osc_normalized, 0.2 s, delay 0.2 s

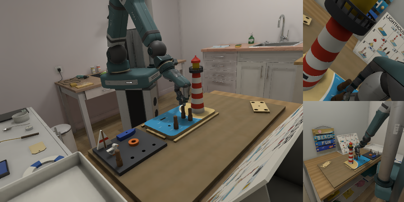R 321 432 966, 0 0 -100, 55 84 0, 0, tips 15 37 124, 17 52 125, 6 44 74. Base. Camera 1003 603 1239, -86 -39 -34, -37 92 -12

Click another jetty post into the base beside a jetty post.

[0.000, 0.000, -0.040, 0.000, 0.000, 0.000, 1.00, 0.000, -0.002, 0.001, 0.000, 0.000, 0.000, 0.000, 0.000, 0.000, 0.000, 0.000, 0.000]
